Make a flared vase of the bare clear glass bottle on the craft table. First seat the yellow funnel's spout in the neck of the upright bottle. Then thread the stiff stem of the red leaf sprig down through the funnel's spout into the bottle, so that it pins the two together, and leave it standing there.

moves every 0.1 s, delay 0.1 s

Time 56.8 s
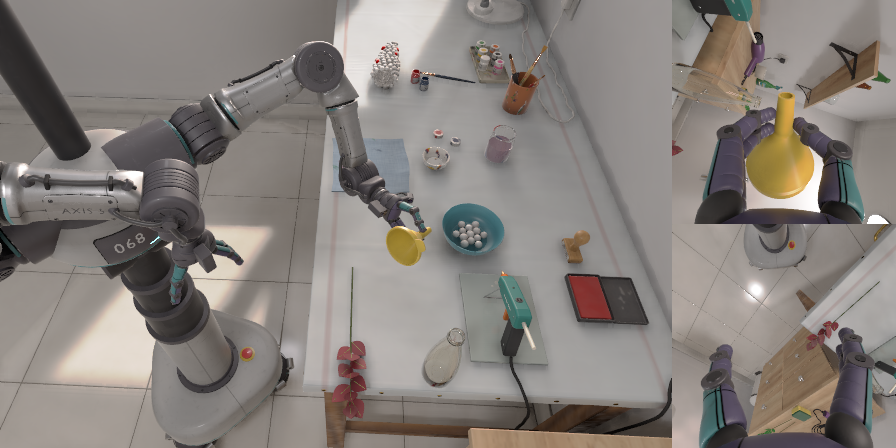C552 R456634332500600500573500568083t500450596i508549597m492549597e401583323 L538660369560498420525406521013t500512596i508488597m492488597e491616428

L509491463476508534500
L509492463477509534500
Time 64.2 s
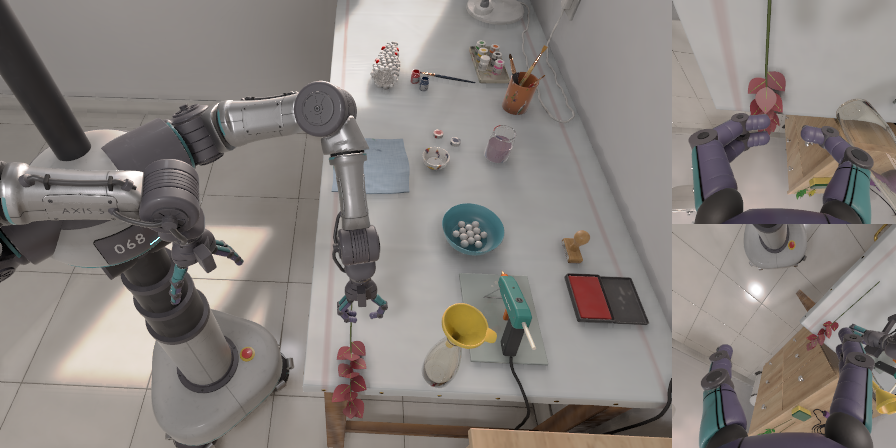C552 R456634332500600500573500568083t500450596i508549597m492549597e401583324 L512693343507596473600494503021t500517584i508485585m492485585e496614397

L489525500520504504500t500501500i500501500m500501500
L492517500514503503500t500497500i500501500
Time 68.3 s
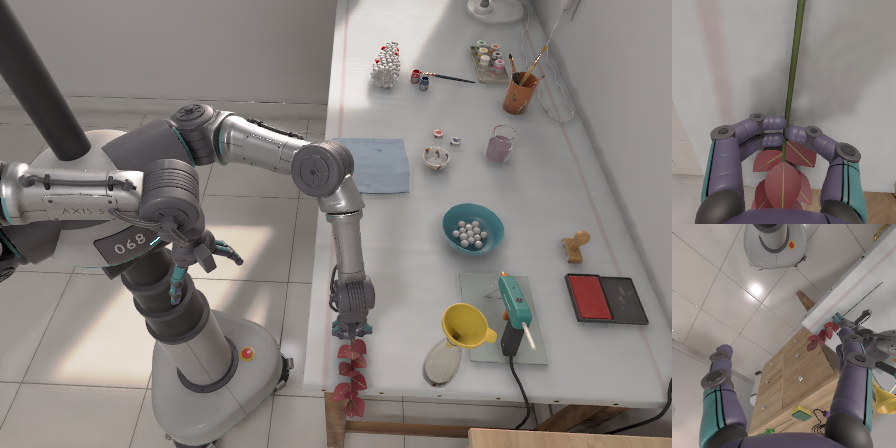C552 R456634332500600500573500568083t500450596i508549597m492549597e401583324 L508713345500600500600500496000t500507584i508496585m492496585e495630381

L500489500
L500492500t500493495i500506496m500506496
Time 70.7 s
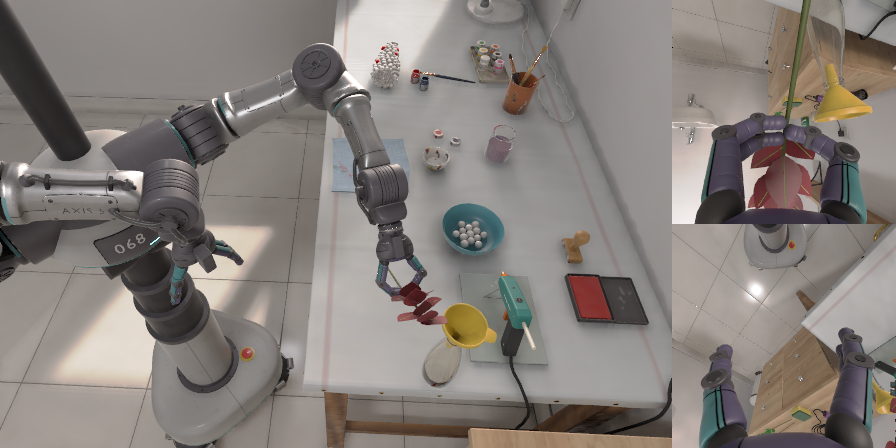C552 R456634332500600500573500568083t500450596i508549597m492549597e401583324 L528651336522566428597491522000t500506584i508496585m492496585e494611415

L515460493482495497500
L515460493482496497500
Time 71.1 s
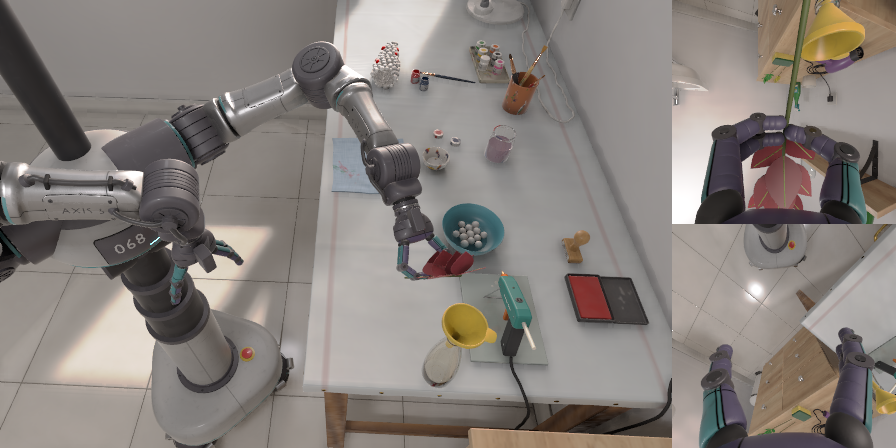C552 R456634332500600500573500568083t500450596i508549597m492549597e401583324 L535634333530544415595494530000t500506584i508496585m492496585e494612417

L513463494482495496500
L512466494482496496500
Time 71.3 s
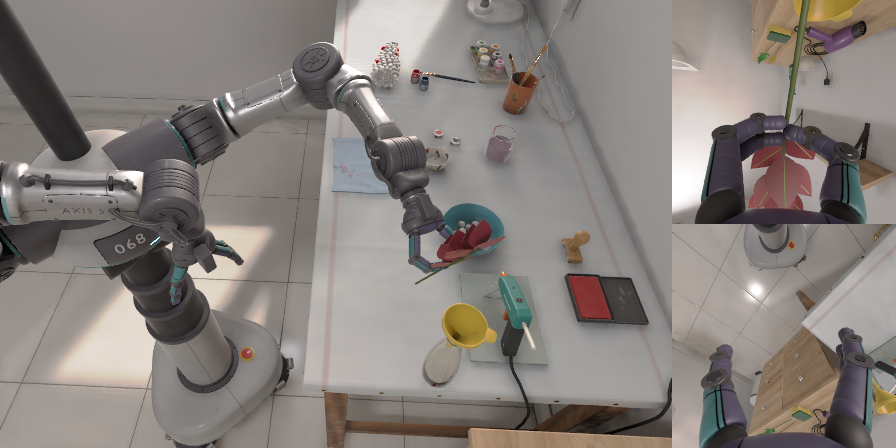C552 R456634332500600500573500568083t500450596i508549597m492549597e401583324 L537628332533535412594495534000t500506584i508496585m492496585e494612417

L512471493483496497500
L514478493485496497500
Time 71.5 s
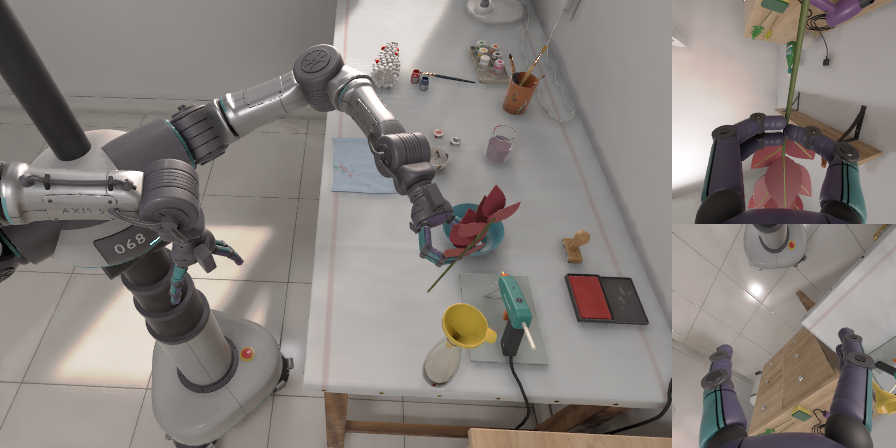C552 R456634332500600500573500568083t500450596i508549597m492549597e401583324 L540619330538519409593498538000t500506584i508496585m492496585e495613416

L515485492487497498500
L516492492491498498500
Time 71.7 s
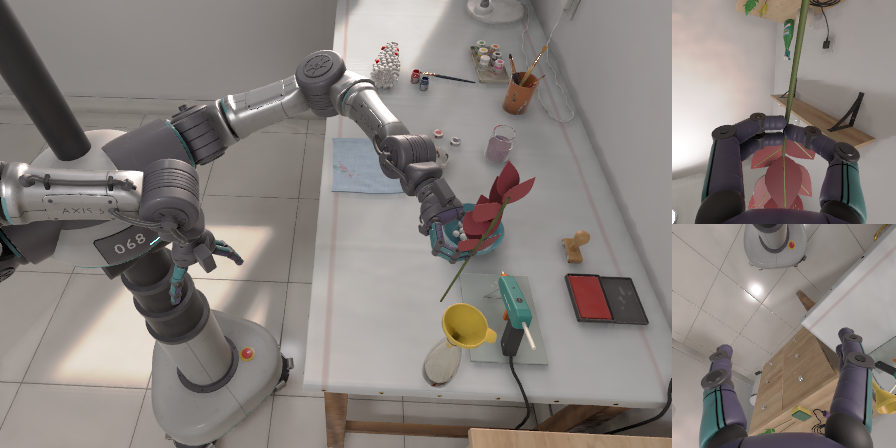C552 R456634332500600500573500568083t500450596i508549597m492549597e401583324 L543614328540509409591500541000t500506584i508496585m492496585e496614415

L515498493494498499500
L511500495496499499500
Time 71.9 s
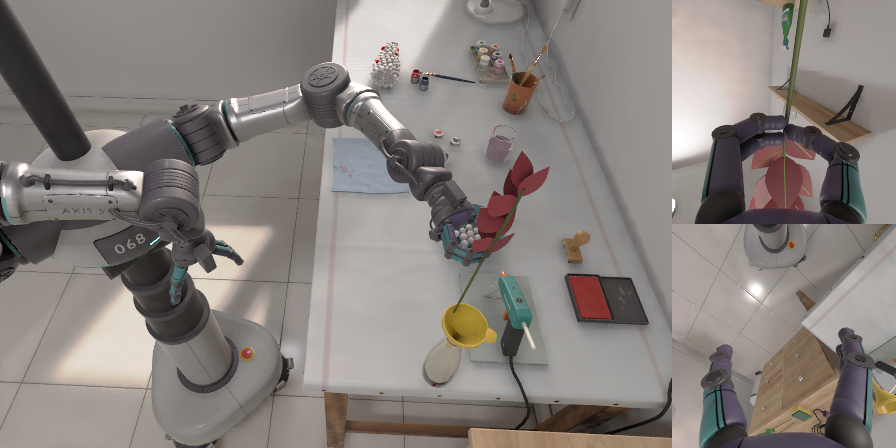C552 R456634332500600500573500568083t500450596i508549597m492549597e401583324 L547613327542503409591501542000t500506584i508496585m492496585e497618412

L507501496
L504501498499499500500
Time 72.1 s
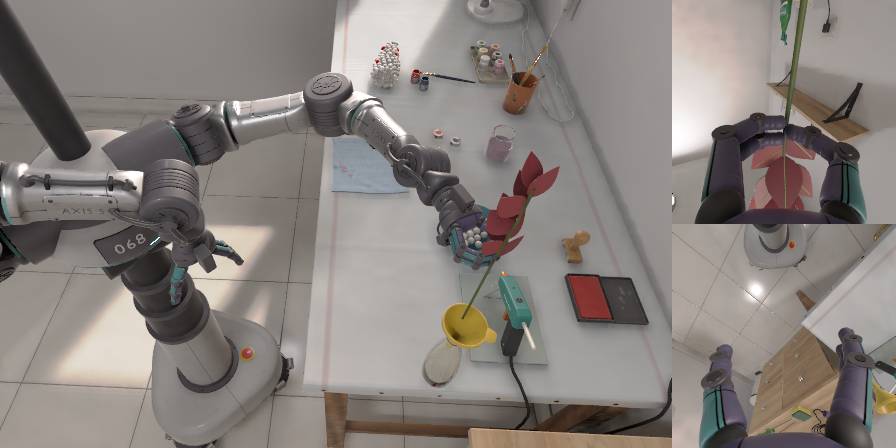C552 R456634332500600500573500568083t500450596i508549597m492549597e401583324 L549613326542500409591502542000t500506584i508496585m492496585e498621409

hold
hold
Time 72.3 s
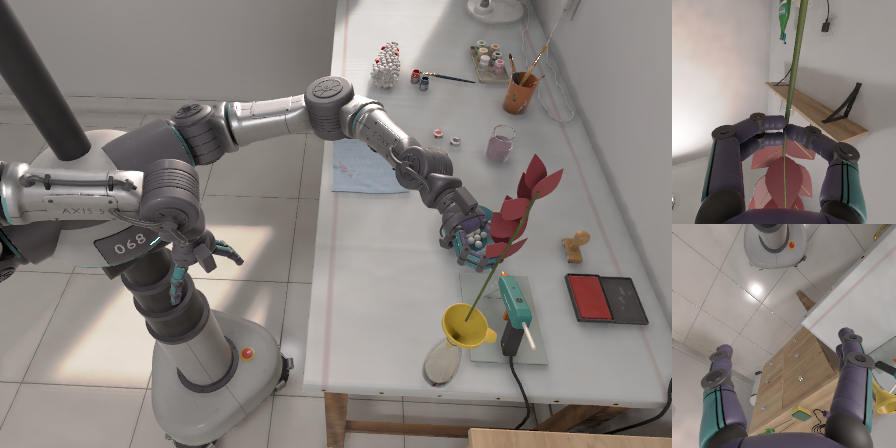C552 R456634332500600500573500568083t500450596i508549597m492549597e401583324 L550613325543500410590502543000t500506585i508496585m492496585e498622408

hold
L499505500
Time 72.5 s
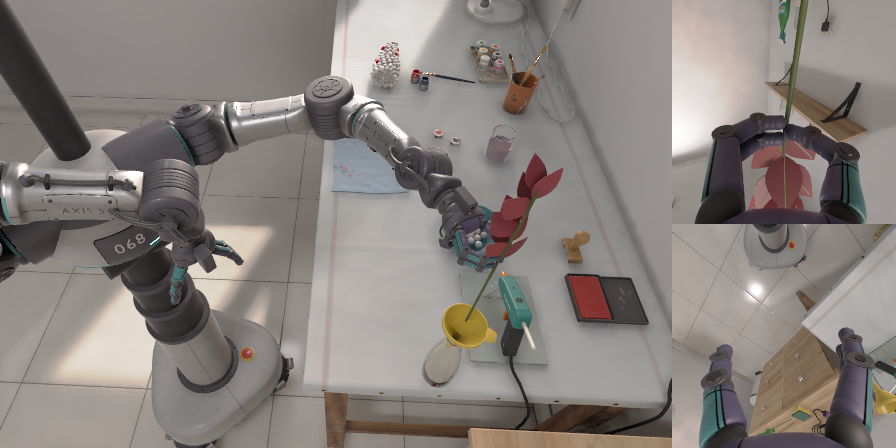C552 R456634332500600500573500568083t500450596i508549597m492549597e401583324 L550613325543500410590502543000t500506585i508496585m492496585e498622408

L499510500
L499517500
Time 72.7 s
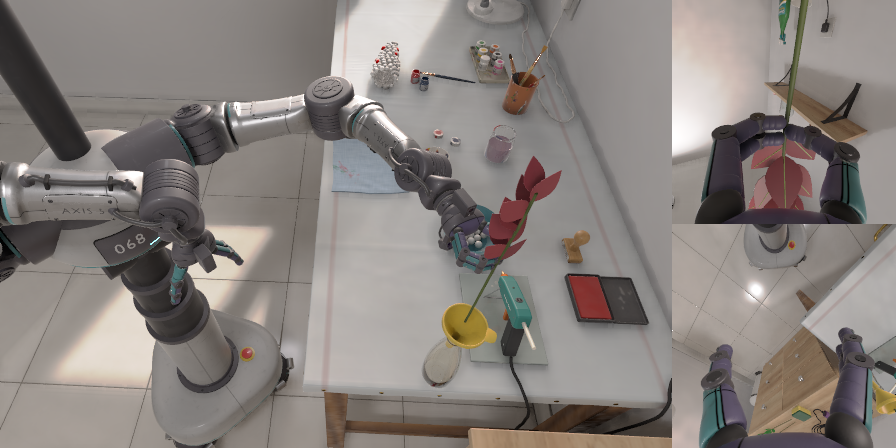C552 R456634332500600500573500568083t500450596i508549597m492549597e401583324 L550615325543500410590502543000t500506585i508496585m492496585e498622408

L498523500499500501500
L499524500
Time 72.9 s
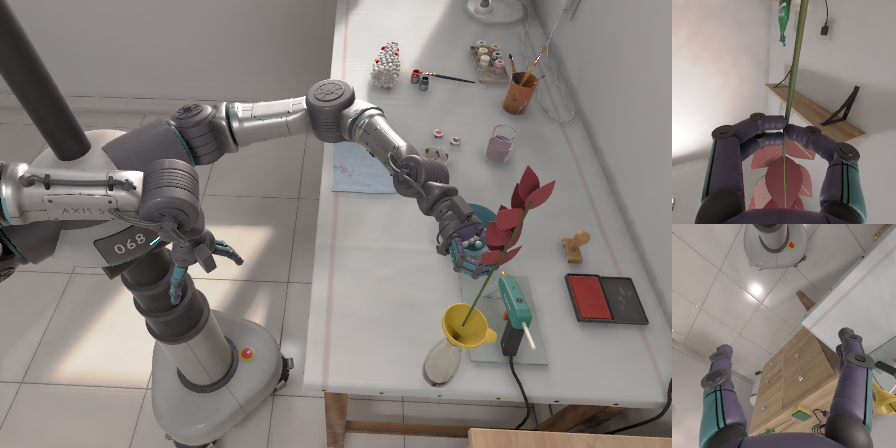C552 R456634332500600500573500568083t500450596i508549597m492549597e401583324 L550619325543500410590502543000t500506585i508496585m492496585e499624409

L499521500
L499519501
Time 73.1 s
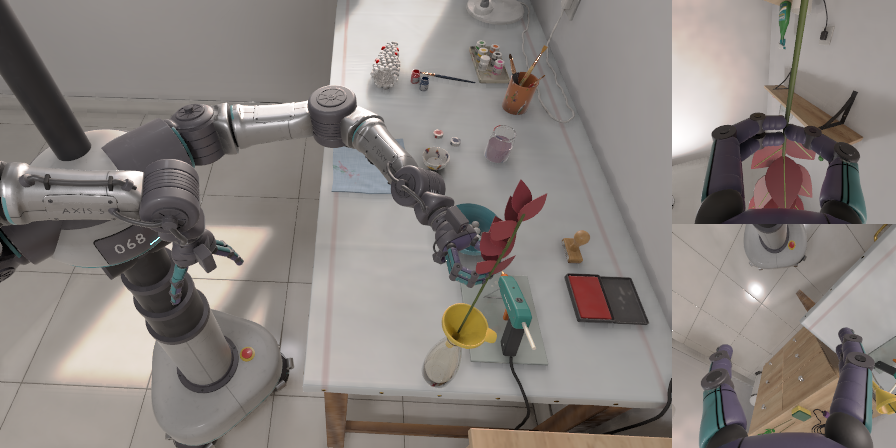C552 R456634332500600500573500568083t500450596i508549597m492549597e401583324 L549624325543500410590503543000t500506585i508496585m492496585e499627409

L499519500
L500521500
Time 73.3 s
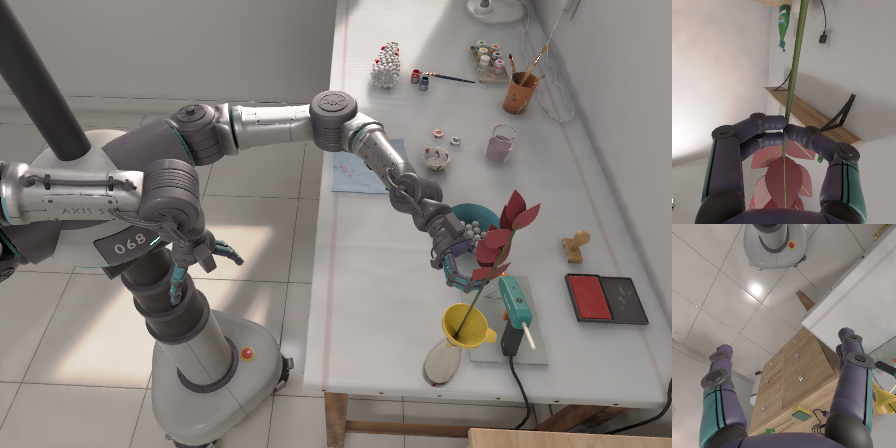C552 R456634332500600500573500568083t500450596i508549597m492549597e401583324 L549628326543499410590503543000t500506585i508496585m492496585e499630410

L500524499500501500500
L499526500
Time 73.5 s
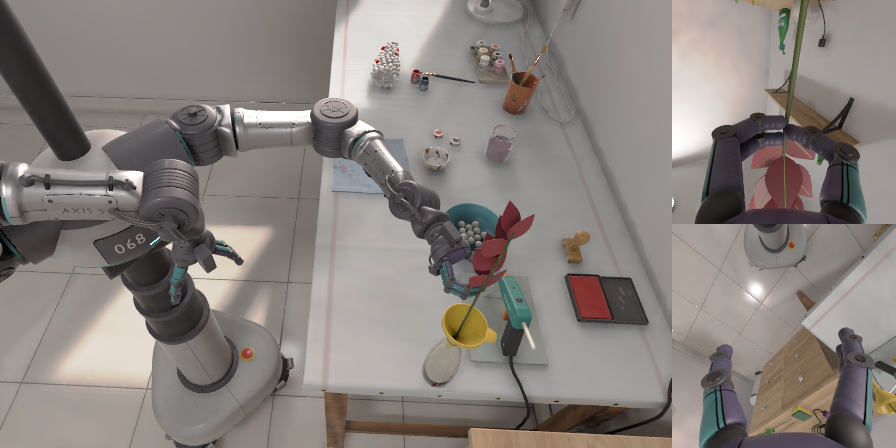C552 R456634332500600500573500568083t500450596i508549597m492549597e401583324 L549633325543499410590503543000t500506585i508496585m492496585e499634410

L499528500
L500528500
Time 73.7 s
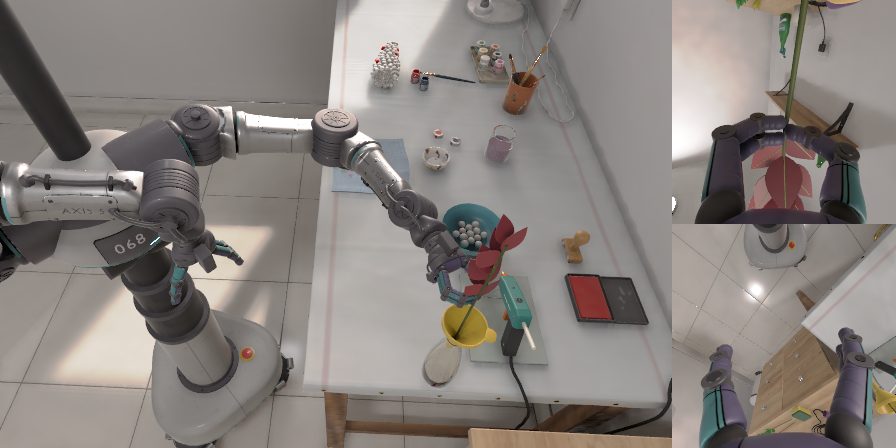C552 R456634332500600500573500568083t500450596i508549597m492549597e401583324 L549639325542500409591503542000t500506585i508496585m492496585e499640410

L500527500
L500524501
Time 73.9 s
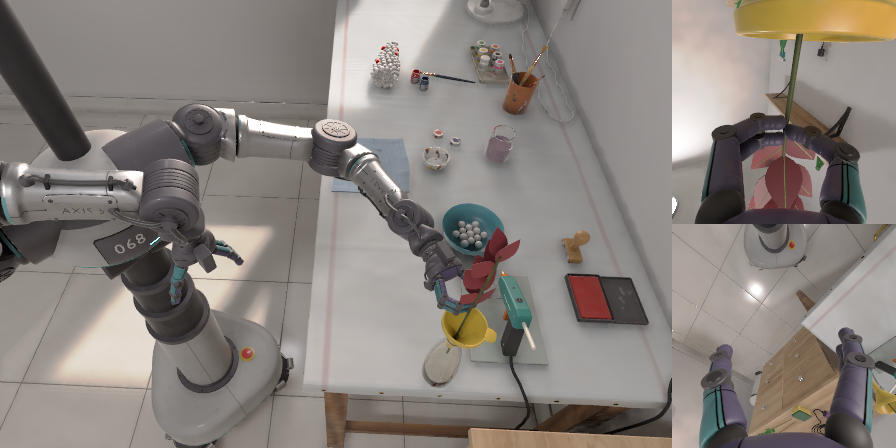C552 R456634332500600500573500568083t500450596i508549597m492549597e401583324 L549643325542500409591503542000t500506585i508496585m492496585e498645409

L500519500
L500513500
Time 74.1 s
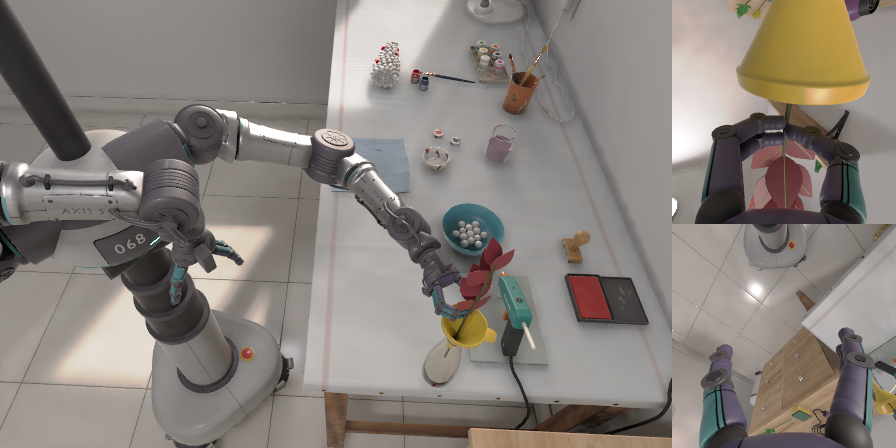C552 R456634332500600500573500568083t500450596i508549597m492549597e401583324 L549650326542500409591503542000t500506585i508496585m492496585e497650408

L500508500
L499504500
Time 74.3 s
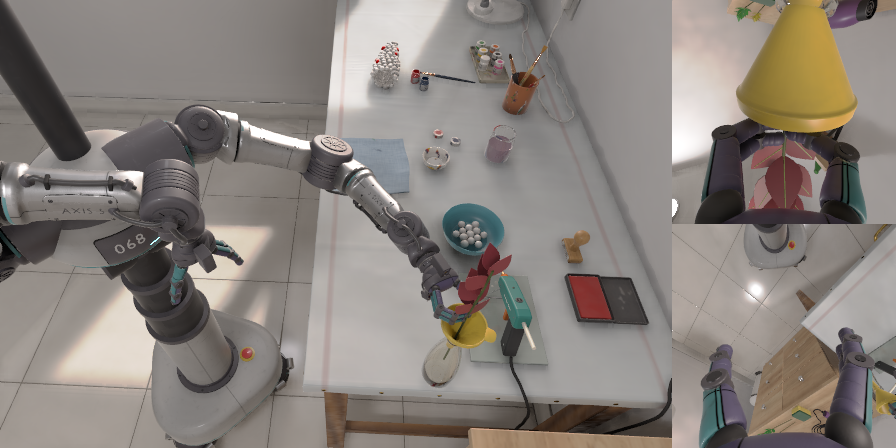C552 R456634332500600500573500568083t500450596i508549597m492549597e401583324 L549652325542500409591503542000t500506585i508496585m492496585e496653407

hold
hold
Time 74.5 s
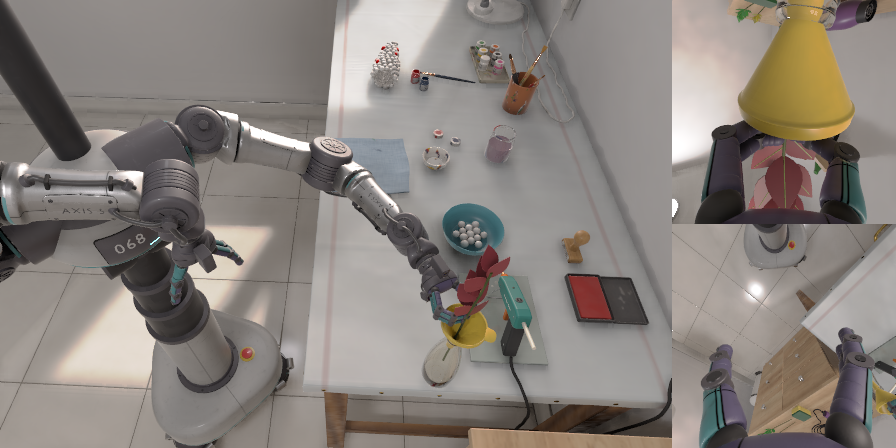C552 R456634332500600500573500568083t500450596i508549597m492549597e401583324 L549653325542500409591503542000t500506585i508496585m492496585e496654407

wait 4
Le502494502
hold
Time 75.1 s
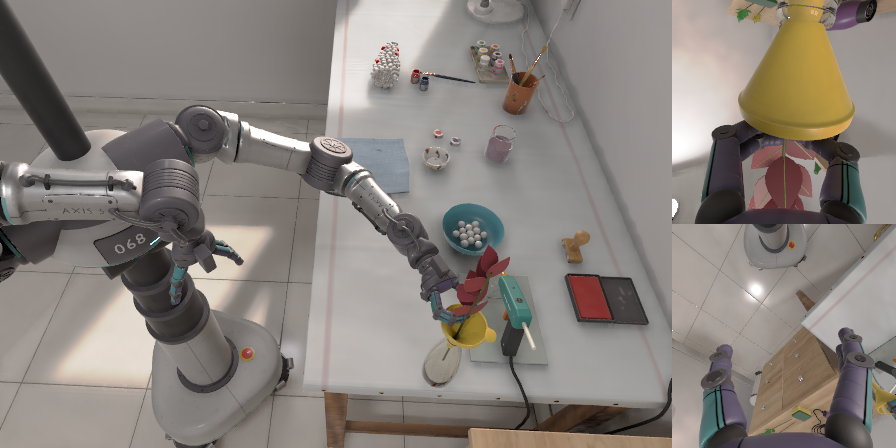C552 R456634332500600500573500568083t500450596i508549597m492549597e401583324 L549653325542499409591503542000t500506585i508496585m492496585e496654407

Lt500489490i500509494m500509494
Lt500497498i500502499m500502499
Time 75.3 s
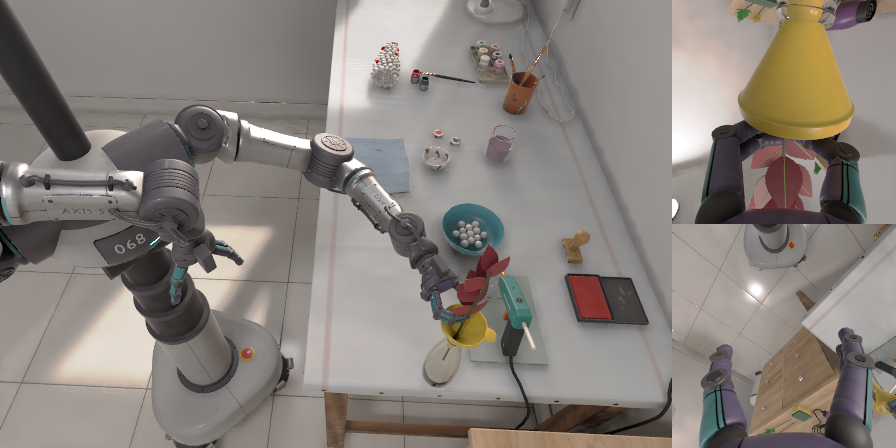C552 R456634332500600500573500568083t500450596i508549597m492549597e401583324 L549653326542500409591503542000t500506585i508496585m492496585e496653408

L499499501t500501500i500499500m500499500
hold
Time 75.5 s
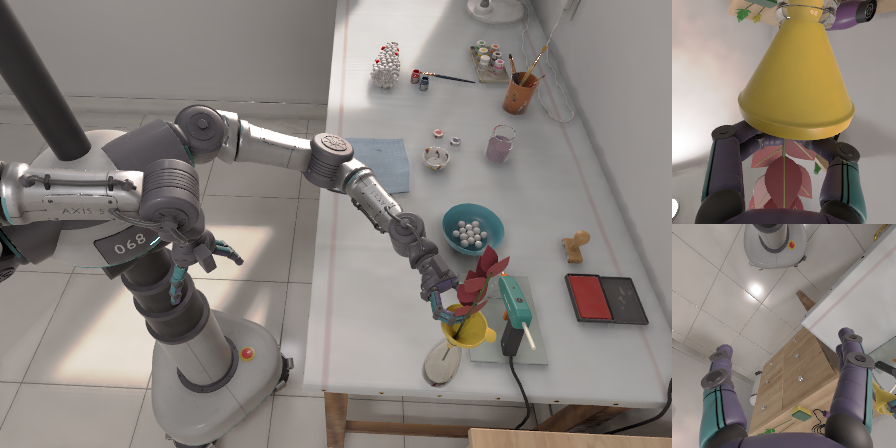C552 R456634332500600500573500568083t500450596i508549597m492549597e401583324 L549653325542500409591503542000t500506585i508496585m492496585e496653408

L499499501t500502500i500499500m500499500
L499499502t500502500i500498500m500498500
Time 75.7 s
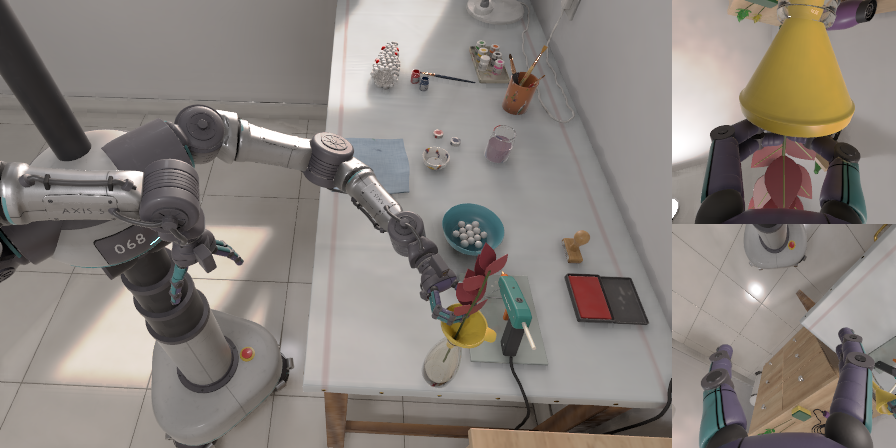C552 R456634332500600500573500568083t500450596i508549597m492549597e401583324 L549653326542500409591503542000t500507584i508495585m492495585e496653408

Lt500504500i500496500m500496500
Lt500507500i500492500m500492500
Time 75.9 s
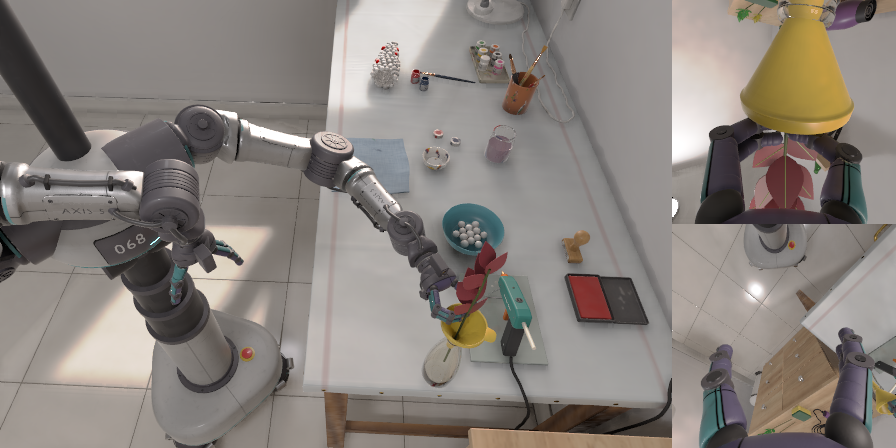C552 R456634332500600500573500568083t500450596i508549597m492549597e401583324 L549653326542500409591503542002t500508584i508495585m492495585e496652409

L499499501t500509500i500490500m500490500
Lt500510501i500489500m500489500
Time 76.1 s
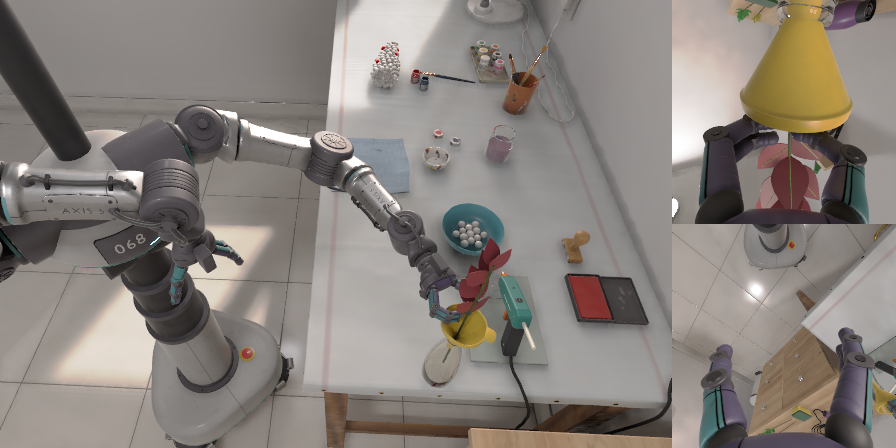C552 R456634332500600500573500568083t500450596i508549597m492549597e401583324 L549653326542500409591503542011t500512585i508490585m492490585e496652409

L499499502t500511500i500488500m500488500
Lt500511500i500488500m500488500
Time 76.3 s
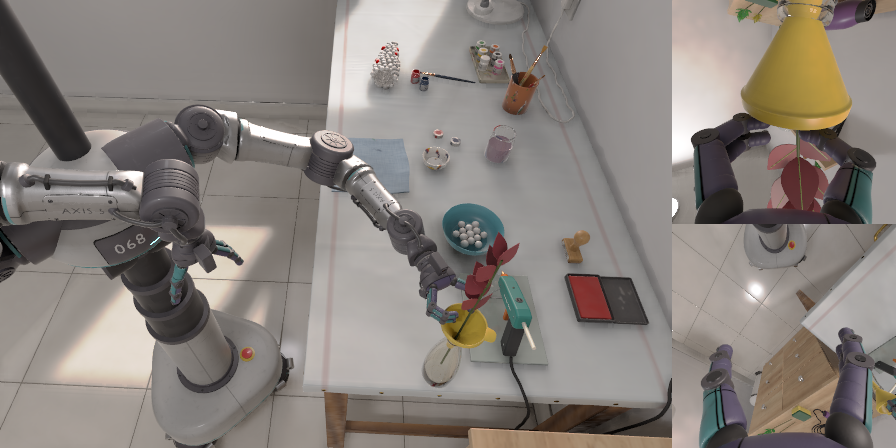C552 R456634332500600500573500568083t500450596i508549597m492549597e401583324 L549652327542500409591503542023t500518585i508484585m492484585e496652409

L499499502t500512500i500488501m500488501
L498499504t500512504i500488504m500488504
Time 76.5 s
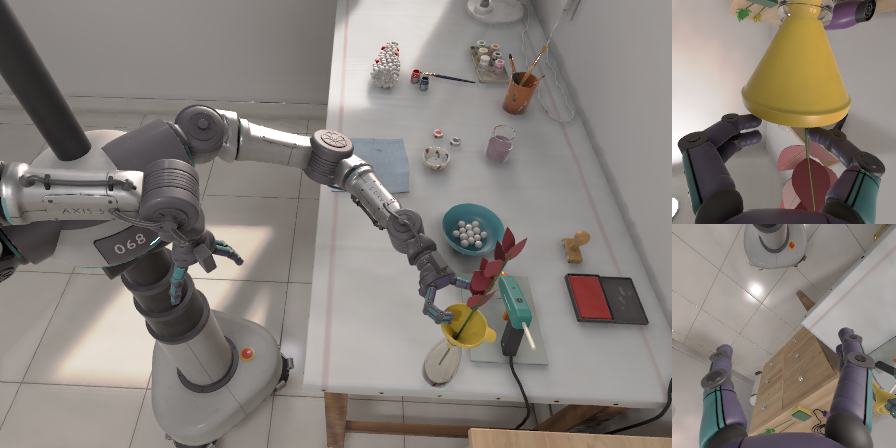C552 R456634332500600500573500568083t500450596i508549597m492549597e401583324 L549652327542500409591503542037t500525585i508477585m492477585e496652410

L497499506t500512508i500488507m500488507
L495499510i500490507m500490507
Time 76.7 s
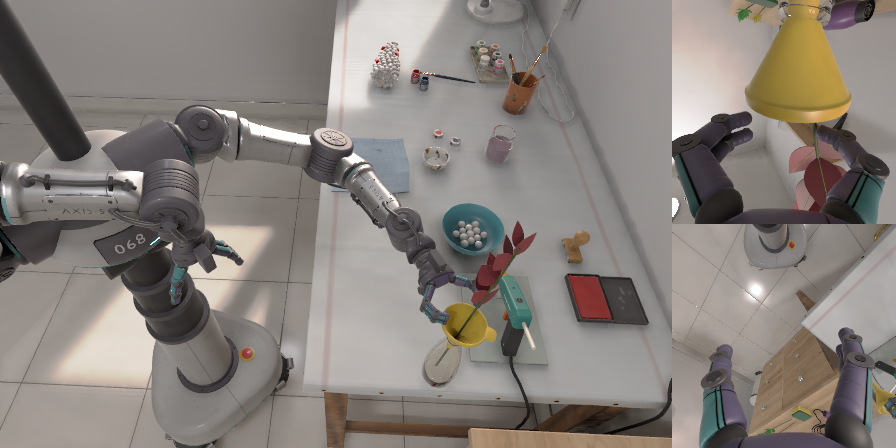C552 R456634332500600500573500568083t500450596i508549597m492549597e401583324 L548652328542500409591503542052t500533587i508469588m492469588e496652411

L493498516t500504504
L490497522i500498502m500498502
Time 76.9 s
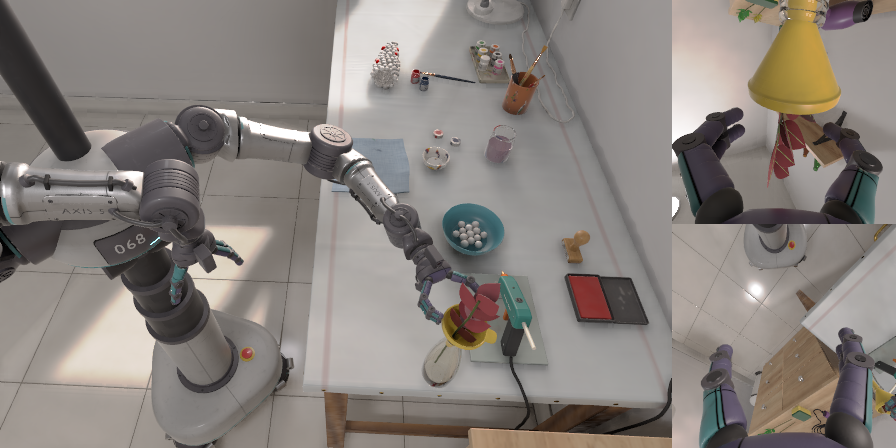C552 R456634332500600500573500568083t500450596i508549597m492549597e401583324 L547652329542500409591503542063t500538591i508463592m492463592e496652413

L488497526
L487498527
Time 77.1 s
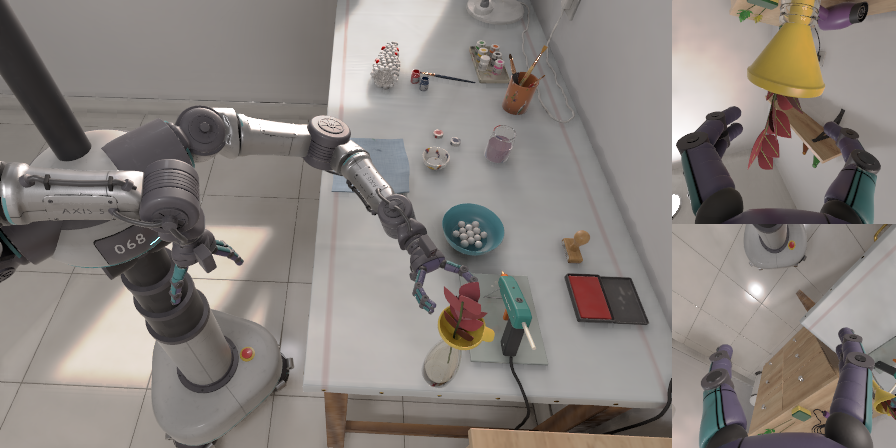C552 R456634332500600500573500568083t500450596i508549597m492549597e401583324 L545652334543500409590503542066t500539593i508461594m492461594e495651418

L488497524
L492497518
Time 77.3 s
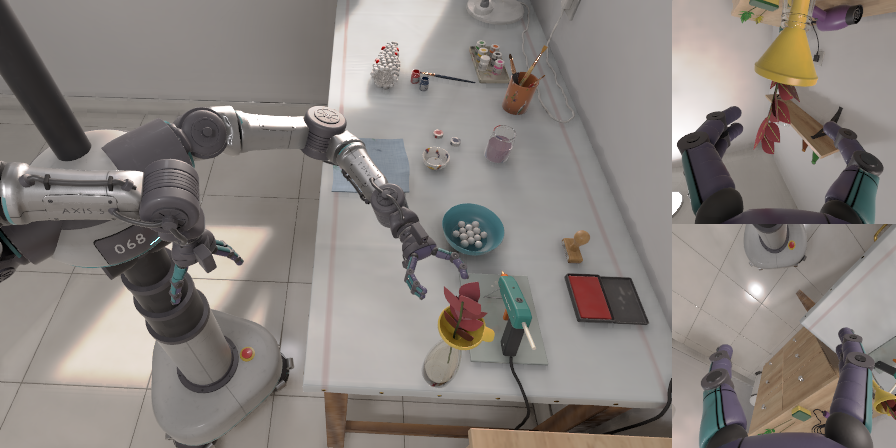C552 R456634332500600500573500568083t500450596i508549597m492549597e401583324 L542651341542500409590503542066t500539593i508461594m492461594e493650425

L495498511501500500500
hold
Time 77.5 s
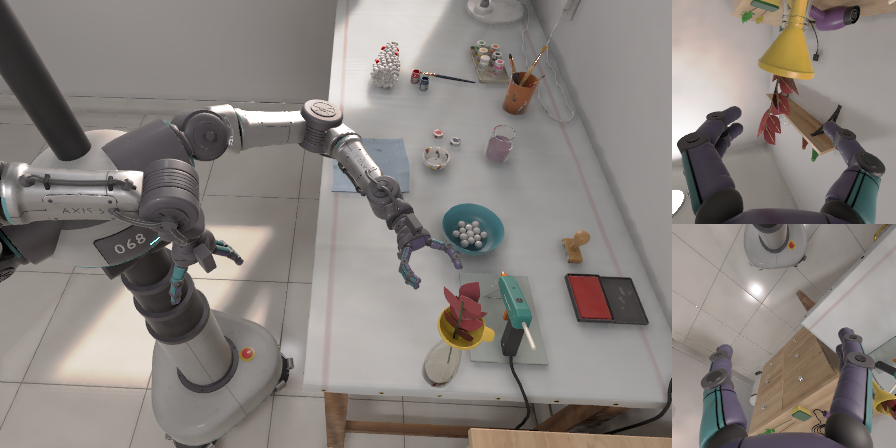C552 R456634332500600500573500568083t500450596i508549597m492549597e401583324 L540651344542500409591503542066t500538593i508461594m492461594e491650429

hold
hold
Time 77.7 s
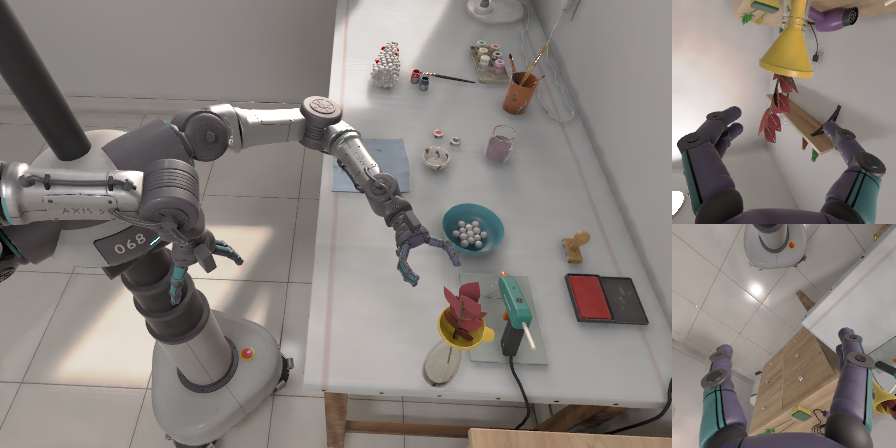C552 R456634332500600500573500568083t500450596i508549597m492549597e401583324 L540650345542500409590503542066t500538593i508461594m492461594e491649430

hold
hold
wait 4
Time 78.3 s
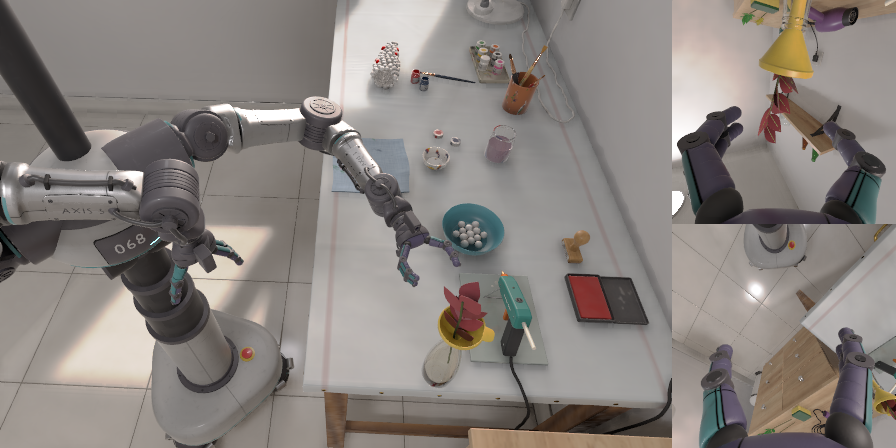C552 R456634332500600500573500568083t500450596i508549597m492549597e401583324 L540650345542500409591503542066t500538593i508461594m492461594e491649430

hold
hold
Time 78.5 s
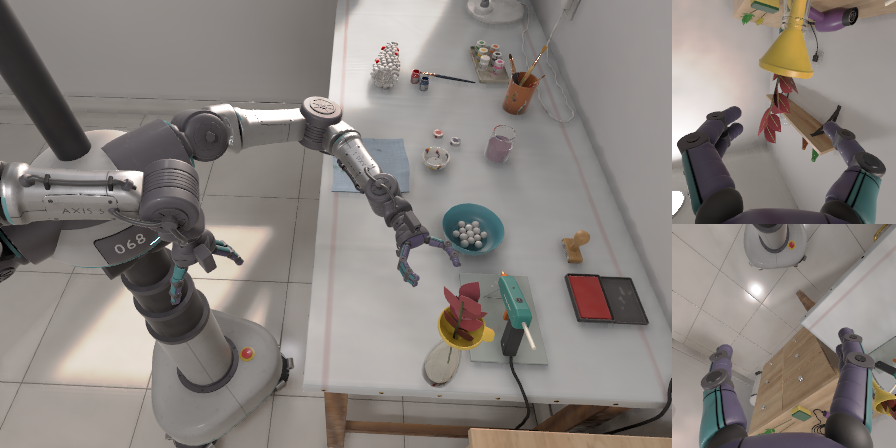C552 R456634332500600500573500568083t500450596i508549597m492549597e401583324 L540650345542500409591503542066t500538593i508461594m492461594e491649430

hold
hold
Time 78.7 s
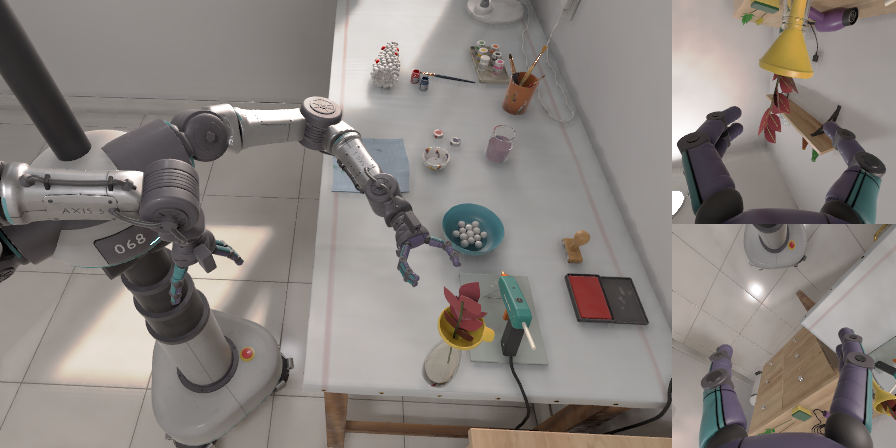C552 R456634332500600500573500568083t500450596i508549597m492549597e401583324 L540650345542500409591503542066t500538593i508461594m492461594e491649430

hold
hold
